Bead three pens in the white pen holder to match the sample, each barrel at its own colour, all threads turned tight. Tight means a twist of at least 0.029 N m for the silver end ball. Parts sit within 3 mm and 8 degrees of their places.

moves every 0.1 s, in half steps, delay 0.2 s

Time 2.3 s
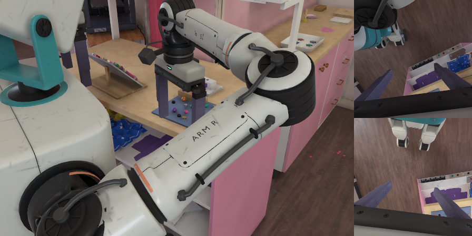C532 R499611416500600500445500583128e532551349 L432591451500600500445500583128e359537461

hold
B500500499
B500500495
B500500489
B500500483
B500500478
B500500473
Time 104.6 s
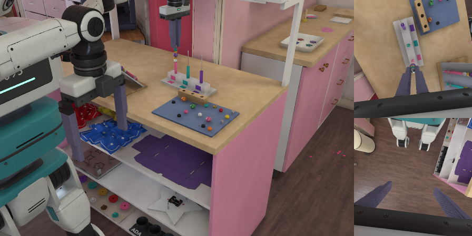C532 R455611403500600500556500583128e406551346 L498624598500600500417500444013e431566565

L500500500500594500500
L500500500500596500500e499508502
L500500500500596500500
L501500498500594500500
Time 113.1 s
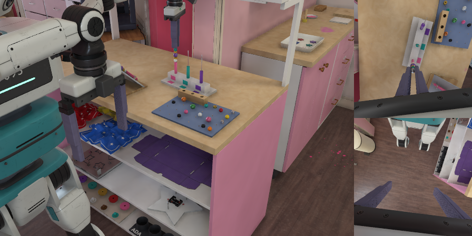C532 R455611403500600500556500583128e406551346 L498624598500600500457500410012e431565565

L500500500500596500500
L500500500500596500500
L500500500500596500500e503508502
L500500500500596500500
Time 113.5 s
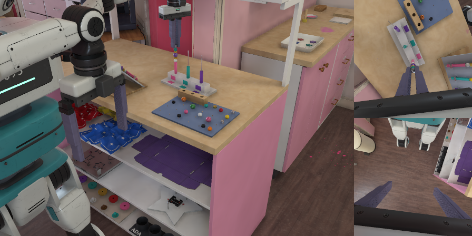C532 R455611403500600500556500583128e406551346 L498624598500600500408500460012e431566565

L500500500500594500500
L500500500500594500500
L500500500500596500500
L502500501500596500500e500508500
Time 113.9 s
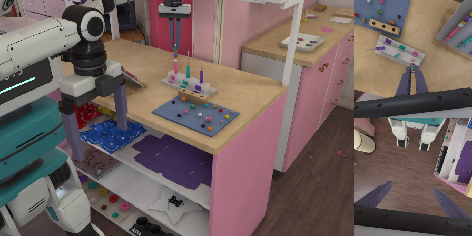C532 R455611403500600500556500583128e406551346 L498624598500600500405500530012e431567565

L501500498500574500500
L501500498500534500500
L500500500500508500500
hold
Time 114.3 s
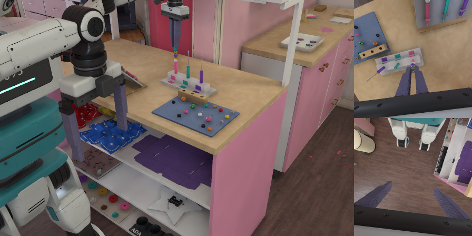C532 R455611403500600500556500583128e406551346 L498624598500600500439500579012e431568565

hold
L500500500500500500510
L500500500500500500509
hold
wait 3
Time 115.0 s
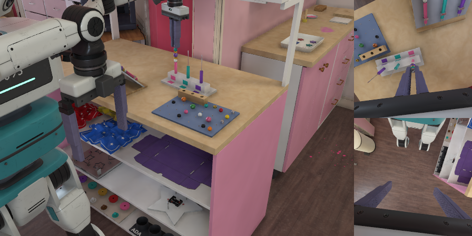C532 R455611403500600500556500583128e406551346 L498624598500600500439500579016e431568565

L500500500500478500500
L500500500500440500500
L500500500500414500500
L500500500500406500500e496504499
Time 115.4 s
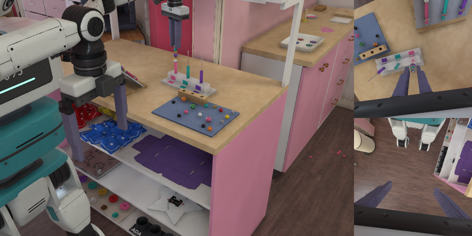C532 R455611403500600500556500583128e406551346 L498624598500600500434500575021e431568565

L500500500501406498500
L500500500500406500500
L500500500500404500500
L501500498498404499500
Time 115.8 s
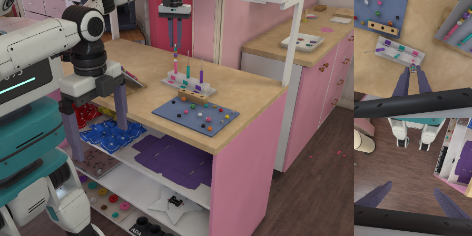C532 R455611403500600500556500583128e406551346 L498624598500600500402500517021e431568565

L500500500498404499500e496500499
L499500502500404500500
L500500500500406500500
L500500500500406500500
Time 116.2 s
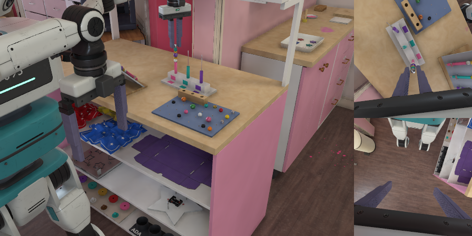C532 R455611403500600500556500583128e406551346 L498624598500600500415500447021e431567565

L500500500500426500500
L500500500500464500500
Le499506502
hold
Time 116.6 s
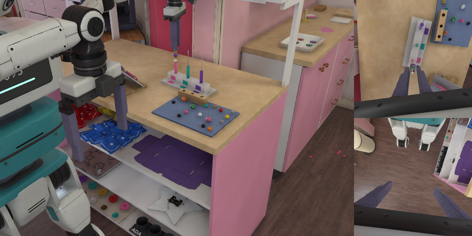C532 R455611403500600500556500583128e406551346 L498624598500600500465500406021e431565565

hold
hold
L500500500500500500488
hold
hold
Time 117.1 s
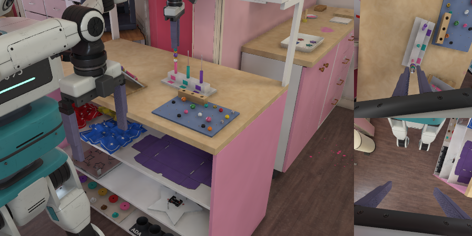C532 R455611403500600500556500583128e406551346 L498624598500600500469500405021e431566565

hold
hold
hold
L500500500500522500500
L500500500500560500496
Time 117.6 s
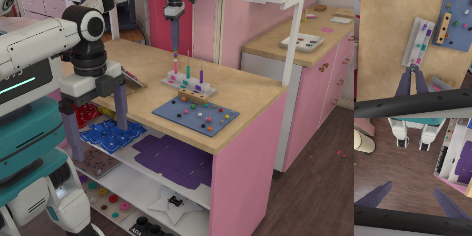C532 R455611403500600500556500583128e406551346 L498624598500600500469500405013e431566565

L500500500500586500500
L500500500500594500500
L500500500500596500500e497508500
L502500501500596500500
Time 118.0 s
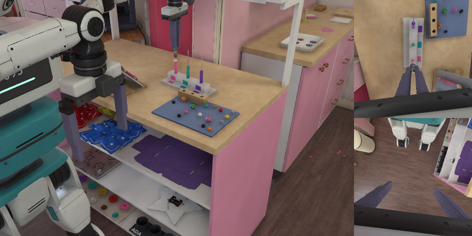C532 R455611403500600500556500583128e406551346 L498624598500600500435500424013e431566565

L502500501500596500500
L500500500500594500500
L500500500500594500500e497508500
L500500500500596500500
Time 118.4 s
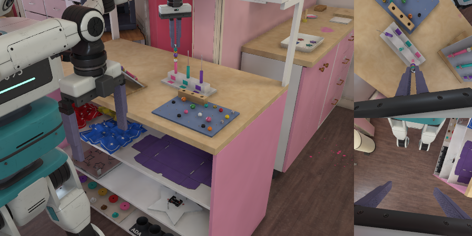C532 R455611403500600500556500583128e406551346 L498624598500600500401500486013e431567565

L501500498500596500500
L501500498500594500500
L500500500500574500500
L500500500500536500500
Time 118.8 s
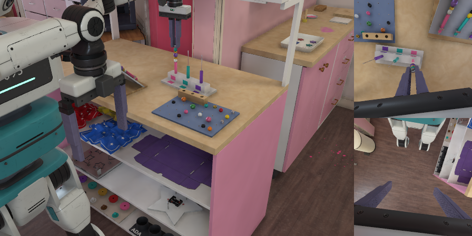C532 R455611403500600500556500583128e406551346 L498624598500600500417500555013e431568565

hold
hold
L500500500500500500510
L500500500500500500508
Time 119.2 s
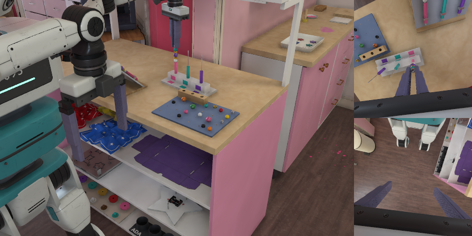C532 R455611403500600500556500583128e406551346 L498624598500600500440500580013e431568565

hold
hold
L500500500500492500500
L500500500500460500500e502506501
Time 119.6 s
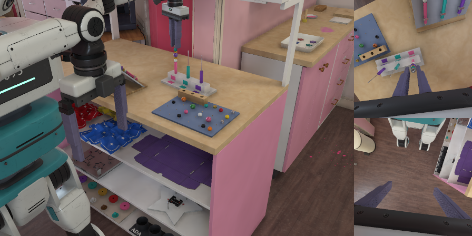C532 R455611403500600500556500583128e406551346 L498624598500600500440500580021e431568565

L500500500500424500500
L500500500501408498500
L499500502501404498500
L500500500498404499500e500500500
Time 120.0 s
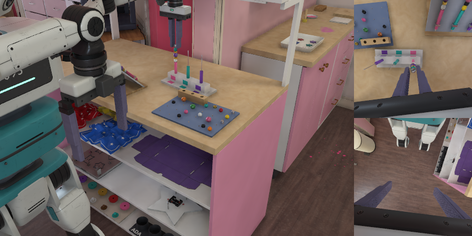C532 R455611403500600500556500583128e406551346 L498624598500600500414500551021e432568565

L500500500498404499500
L500500500500406500500
L500500500500406500500
L500500500500404500500e498500499
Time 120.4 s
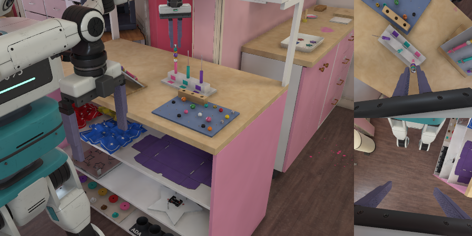C532 R455611403500600500556500583128e406551346 L498624598500600500402500481021e431567565

L500500500500404500500
L500500500500406500500
L500500500500412500500
L500500500498444499500
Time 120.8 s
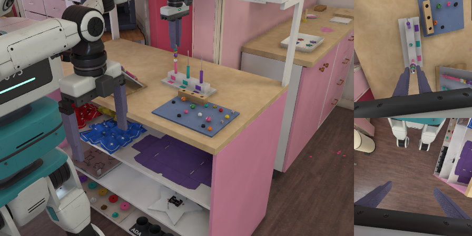C532 R455611403500600500556500583128e406551346 L498624598500600500439500421021e431566565

hold
L500500500501498498500
hold
hold
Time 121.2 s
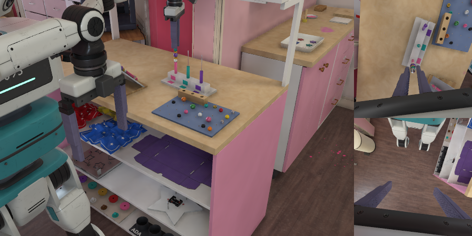C532 R455611403500600500556500583128e406551346 L498624598500600500469500405021e431565565

L500500500499500502488
hold
L500500500500500500500
hold
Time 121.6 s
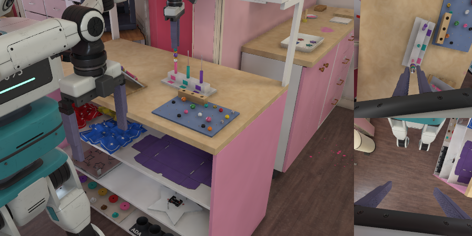C532 R455611403500600500556500583128e406551346 L498624598500600500469500405021e431565565

hold
hold
L500500500500506500500
L500500500500540500500e499510502
L500500500500576500500
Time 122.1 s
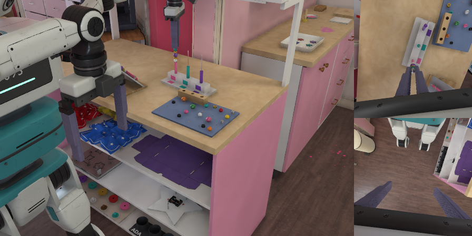C532 R455611403500600500556500583128e406551346 L498624598500600500469500405013e431565565

L500500500500592500500
L500500500500596500500
L500500500500596500500
L500500500500594500500e502508501
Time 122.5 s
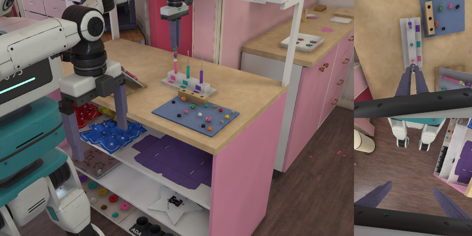C532 R455611403500600500556500583128e406551346 L498624598500600500429500430013e431566565

L501500498500594500500
L501500498500596500500
L500500500500596500500
L500500500500596500500
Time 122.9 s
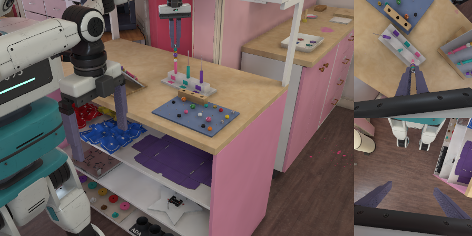C532 R455611403500600500556500583128e406551346 L498624598500600500400500494013e431567565

L502500501500596500500e500506500
L502500501500588500500
L501500498500554500500
hold
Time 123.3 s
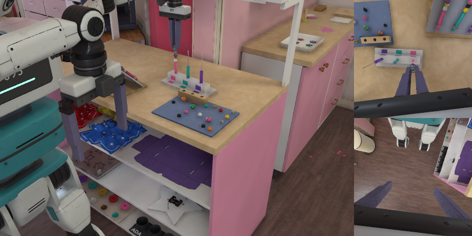C532 R455611403500600500556500583128e406551346 L498624598500600500422500563013e431568565

L500500500
hold
L500500500500500500510
L500500500500502500508
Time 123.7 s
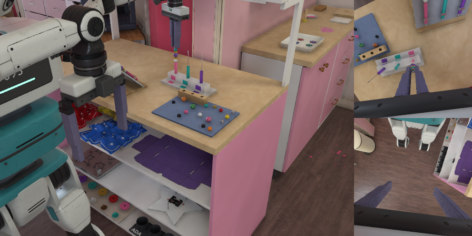C532 R455611403500600500556500583128e406551346 L498625598500600500439500579013e431568565

hold
hold
L500500500500492500500
L500500500500460500500
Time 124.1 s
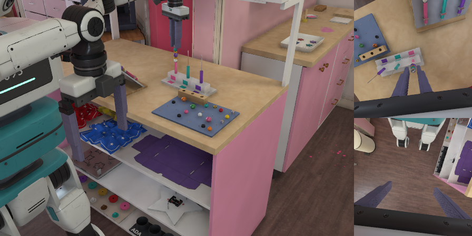C532 R455611403500600500556500583128e406551346 L498625598500600500440500580022e431568565

L500500500501424498500e496504502
L500500500501408498500
L500500500498406499500
L500500500498404499500
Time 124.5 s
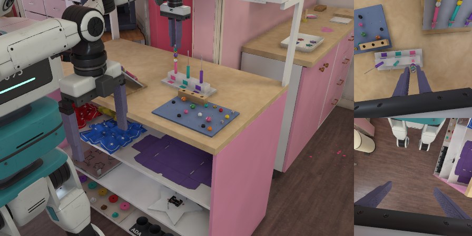C532 R455611403500600500556500583128e406551346 L498624598500600500419500558021e431568565

L500500500500404500500
L500500500500406500500e500502500
L500500500500406500500
L500500500498406499500
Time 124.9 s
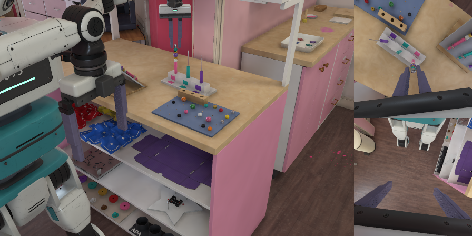C532 R455611403500600500556500583128e406551346 L498625598500600500400500490021e431567565

L500500500500404500500
L500500500500404500500
L500500500500412500500
L500500500500446500500e500502500
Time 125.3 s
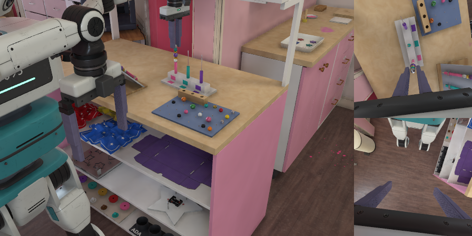C532 R455611403500600500556500583128e406551346 L498625598500600500432500427021e431566565

L500500500500482500500
hold
hold
L500500500500500500479
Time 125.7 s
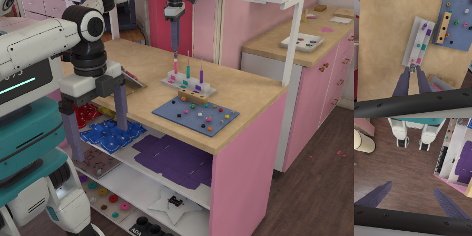C532 R455611403500600500556500583128e406551346 L498625598500600500468500405021e431566565

hold
hold
hold
hold
hold
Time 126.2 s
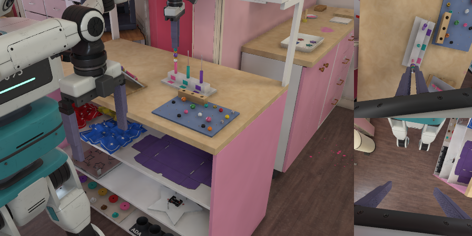C532 R455611403500600500556500583128e406551346 L498625598500600500468500405012e431566565

L500500500500522500500
L500500500500562500500
L500500500500588500500
L500500500500596500500
L500500500500598500500e499510502
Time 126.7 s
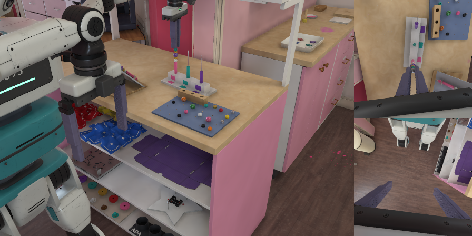C532 R455611403500600500556500583128e406551346 L498625598500600500441500419012e431566565

L500500500500598500500
L500500500500596500500
L500500500500596500500
L500500500500576500500
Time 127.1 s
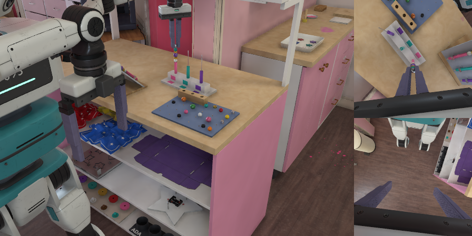C532 R455611403500600500556500583128e406551346 L498625598500600500402500480012e431567565

L500500500500538500500
hold
hold
L500500500500536500500
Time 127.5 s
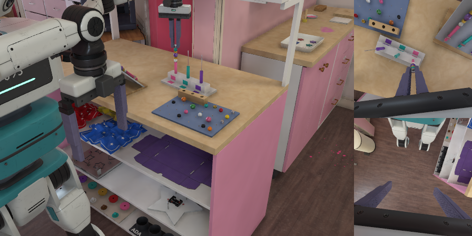C532 R455611403500600500556500583128e406551346 L498625598500600500403500523012e431567565

L500500500500568500500e503508502
L500500500500550500500
L500500500500518500500
hold
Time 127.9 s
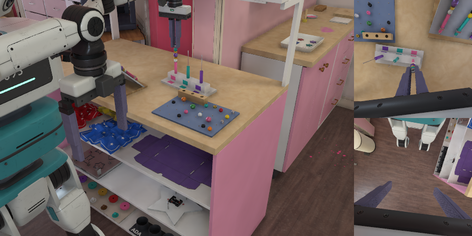C532 R455611403500600500556500583128e406551346 L498625598500600500414500551012e431568565

hold
L500500500500476500500
L500500500500456500500
L500500500500466500500
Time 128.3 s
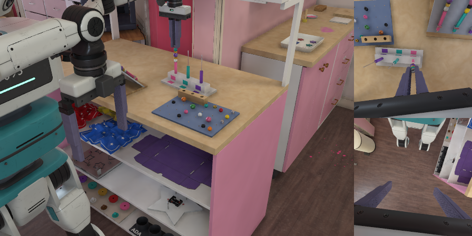C532 R455611403500600500556500583128e406551346 L498625598500600500415500552012e431568565

hold
hold
L500500500500500500513
hold
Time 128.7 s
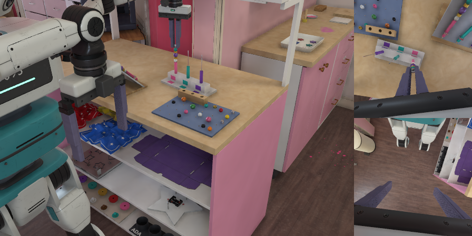C532 R455611403500600500556500583128e406551346 L498625598500600500406500534012e431568565

hold
hold
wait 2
L500496500
L500482500
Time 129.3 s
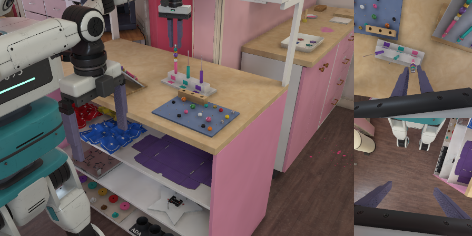C532 R455611403500600500556500583128e406551346 L498625598500600500406500534025e431568565

L502470497
L512470479500502500500
L522478459
L538496435500504500500
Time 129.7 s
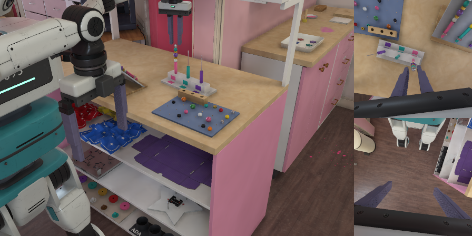C532 R455611403500600500556500583128e406551346 L498620597500600500406500534025e432566565

L547514417500506500500e521510499
L551526408500506500500e527516498
L553532409500506500500e529516495
L550538412498506499500e538516494
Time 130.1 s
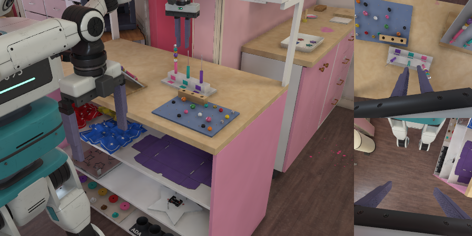C532 R455611403500600500556500583128e406551346 L507620582500600501407500538025e434566564

L548542413497506500500
L549544414498506499500
L549548414500506500500
L549548414
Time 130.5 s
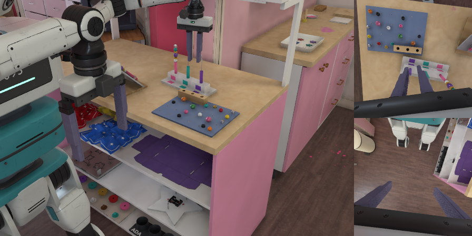C532 R455611403500600500556500583128e406551346 L518629562500600500409500542025e442570563

L548548413498504499500
L546548414498506499500
L548546416500506500500
L548546416500506500500
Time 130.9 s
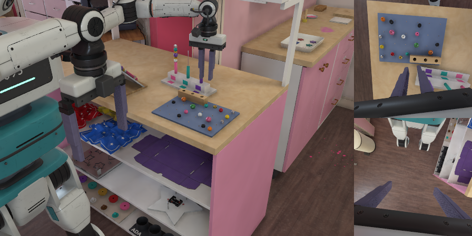C532 R455611403500600500556500583128e406551346 L528640543500600500411500545025e453574558

L548548416498506499500
L547546417500506497500
L545544423501506498500
L534534440
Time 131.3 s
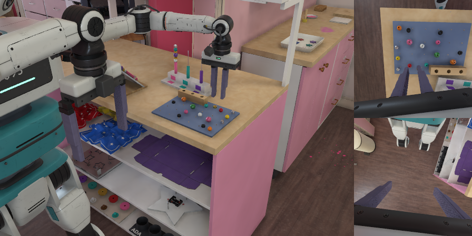C532 R455611403500600500556500583128e406551346 L538650525499600500413499549025e466582550

L522520462498502499500
L511508483
L504502495
hold
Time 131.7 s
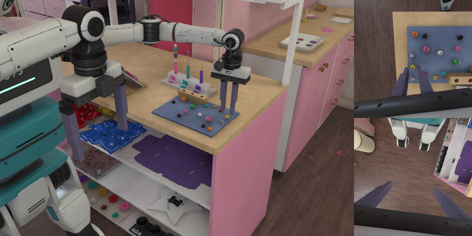C532 R455611403500600500556500583128e406551346 L545656513499600500414500551025e475588541

hold
L499514502
L498526503
L498532503
L499530502
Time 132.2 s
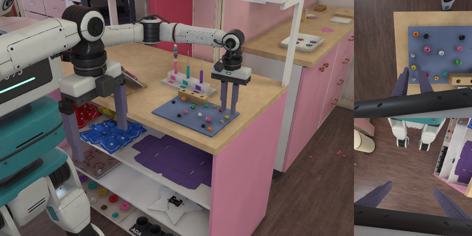C532 R455611403500600500556500583128e406551346 L545658513500600500414500551025e475589541

L498518499
L498506499
hold
hold
